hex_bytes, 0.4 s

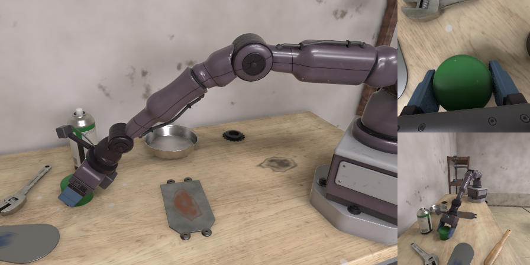R -266 450 577, -64 77 8, 12 0 99, 67. Camera 478, 1 46 89, 100 -3 0

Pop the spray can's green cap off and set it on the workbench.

7F78057FF800800800123
